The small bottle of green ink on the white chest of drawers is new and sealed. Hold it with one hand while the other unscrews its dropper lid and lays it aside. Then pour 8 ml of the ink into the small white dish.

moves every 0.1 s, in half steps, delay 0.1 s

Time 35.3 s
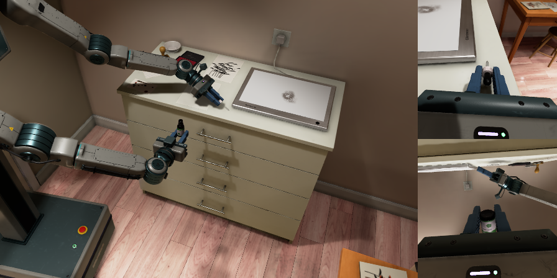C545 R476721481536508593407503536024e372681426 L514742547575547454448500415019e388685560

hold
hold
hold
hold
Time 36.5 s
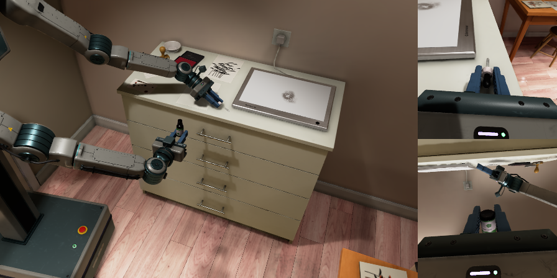C545 R476721481536508593407503536024e372682426 L514745547576546454448500414020e389684559

hold
L495498499
L493484500
L489474502
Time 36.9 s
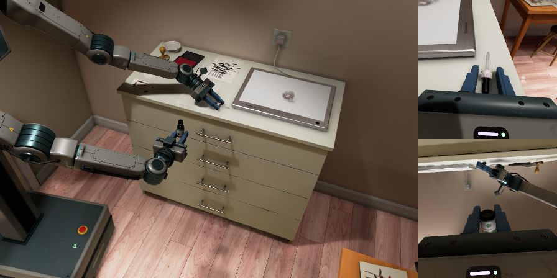C545 R476721480536508593407503536024e372682426 L514746547575547454448500414032e391683558

L483456506
L472442503499502498513
L458428481495508496500
L447424451493514492500
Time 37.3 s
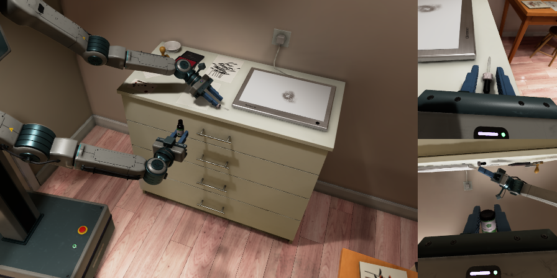C545 R476721481536508593407503536024e372682426 L512740548575547454448500415032e385686561

L436426415489522490500
L430432388486526488500
L426436374484530489500
L422442372482530490500
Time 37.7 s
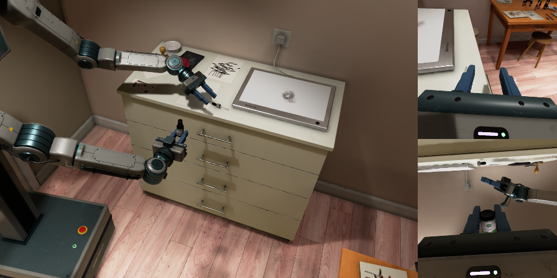C545 R476721481536508593407503536024e372682426 L502729535572540443439498421045e374693564

L419444374482530490500
L414448374480530491500
L413450375479530489500
L413452375478530490500
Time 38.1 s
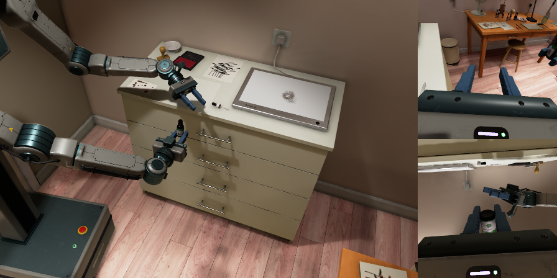C545 R476721480536508593407503536024e372682426 L489721514563530429426494432045e365699561

L413454373475530490500
L417456375475528490500
L429464391476524491500
L444472412481518493500
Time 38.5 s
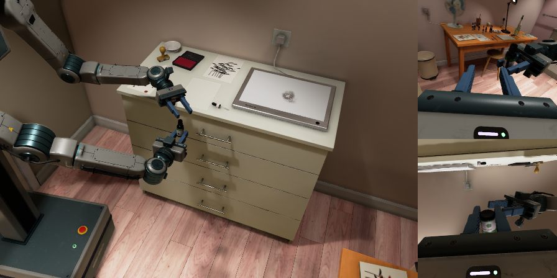C545 R476721481536508593407503536024e372682426 L477715497553518418417491444045e358704553

L464484445488512496500
hold
L492494491
hold
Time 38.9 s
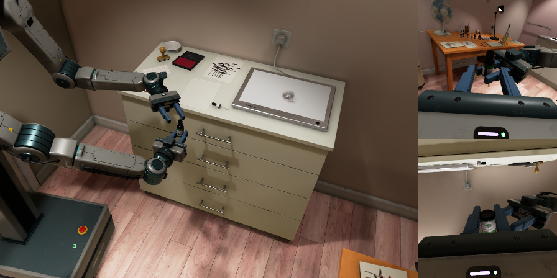C545 R476721480536508593407503536024e372682426 L470712485547510412413489452045e355706547

hold
hold
hold
hold
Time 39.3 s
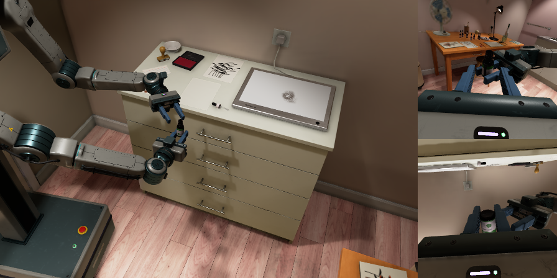C545 R476721481536508593407503536024e372682426 L470711485547509412413489452045e355706547

L499498498
L499500498
hold
hold
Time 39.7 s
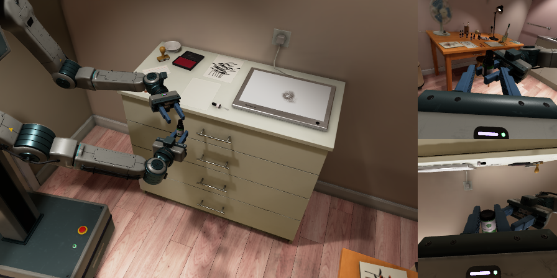C545 R476721480536508593407503536024e372682426 L470712485547509412413489452045e355706547

hold
L502496492
L506498482
L512500469
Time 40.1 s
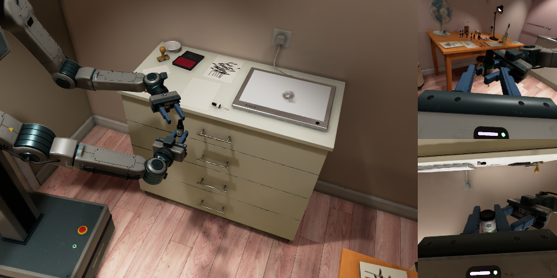C545 R476721481536508593407503536024e372682426 L471712485547509412413489452045e355706547

L516502457
L521502450
L522502447
L519500454
